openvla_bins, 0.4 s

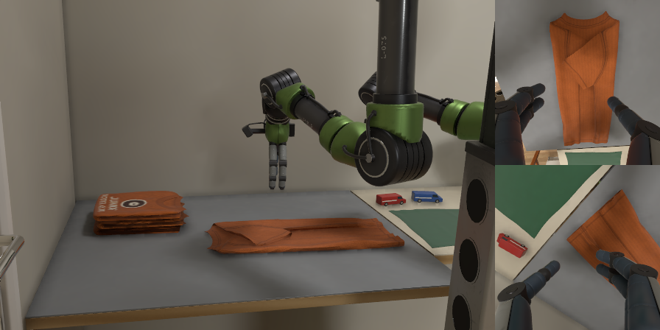R 353 10 1395, -3 95 30, -50 24 -83, 53, tips 0 -35 145, 12 35 146, -12 35 147. L 70 28 1261, -2 97 25, -1 -25 97, 93, tips 0 54 146, 12 -55 147, -12 -58 147. Base. Camera 1307, 2 -97 -24

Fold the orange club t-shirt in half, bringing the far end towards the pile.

128 133 135 136 176 146 94 128 132 128 128 126 128 128 126 128 139 133 128 130 139 133 180 128 130 128 128 126 128 128 127 128 128 128 128
